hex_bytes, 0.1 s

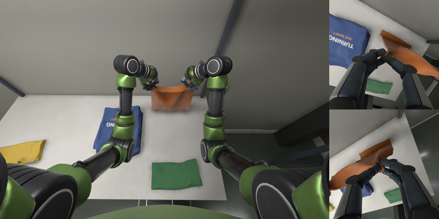R 137 546 493, 0 96 27, 92 10 -37, 0, tips 0 -13 144, 12 1 145, -12 0 145. L -76 546 495, 0 96 27, 94 -9 33, 0, tips 0 4 145, 12 -5 147, -12 -3 147. Base. Head 0 57. Camera 1705, 0 84 54, 100 0 0

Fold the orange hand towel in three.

75883B81D800800800FFF80080080080080080080080080074E7BE824800800800FFF800800800800800800800800800800800800800800
